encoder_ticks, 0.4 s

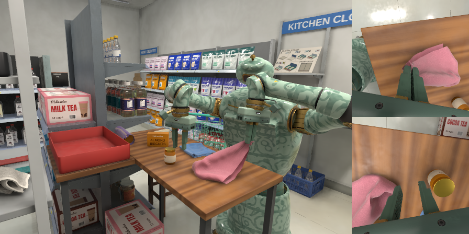R joints 129 13 -93 70 -115 119 4, 630 -57 100, 0 0 -100, 22 -97 0, 30. L joints 132 41 -79 124 151 -123 11, 461 141 134, 14 -1 -99, 88 -46 13, 2. Torso joints 108. Base. Camera 1176 509 374, -67 -72 -20, -74 68 2
3513,2193,990,2844,735,3400,2097,30,3554,2509,1144,3456,3769,645,2173,2,108,0,0,2048

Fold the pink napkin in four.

3513,2193,990,2844,735,3400,2098,31,3567,2507,1148,3450,3773,639,2168,1,108,0,0,2048
